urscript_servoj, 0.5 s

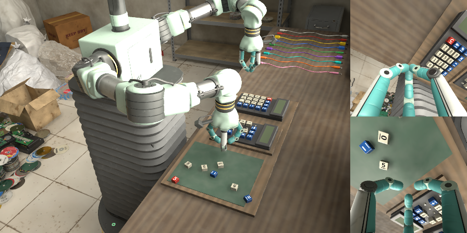R joints 102 30 -106 105 -110 92 117, 478 -117 49, 0 0 -100, -32 95 0, 26, tips 0 -21 133, 19 10 133, -18 10 133. L joints 107 61 -97 116 -117 115 -12, 425 314 122, 0 0 -100, 88 -48 -1, 0, tips 0 9 147, 7 -2 147, -6 -3 147. Torso joints 316. Base. Camera 769 -891 744, -43 70 -57, 88 47 -8
servoj([1.7819, 0.5157, -1.8490, 1.8364, -1.9220, 1.6137, 2.0488]) # right
rq_move(208) # right
set_thumb([0.000, -0.021, 0.133]) # right
set_index([0.019, 0.010, 0.133]) # right
set_middle([-0.018, 0.010, 0.133]) # right
servoj([1.8716, 1.0616, -1.6948, 2.0173, -2.0480, 2.0064, -0.2101]) # left
rq_move(255) # left
set_thumb([0.000, 0.009, 0.147]) # left
set_index([0.007, -0.002, 0.147]) # left
set_middle([-0.006, -0.003, 0.147]) # left
set_torso([0.316])
set_base([0.000, 0.000, 0.0000])

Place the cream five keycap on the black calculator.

servoj([1.8057, 0.6507, -1.9186, 1.8264, -1.9132, 1.5847, 1.6658]) # right
rq_move(209) # right
servoj([1.8712, 1.0630, -1.6956, 2.0158, -2.0483, 2.0059, -0.2124]) # left
rq_move(254) # left
set_thumb([0.000, 0.005, 0.145]) # left
set_index([0.002, 0.001, 0.144]) # left
set_middle([-0.001, 0.000, 0.144]) # left
set_base([0.000, 0.000, -0.0002])
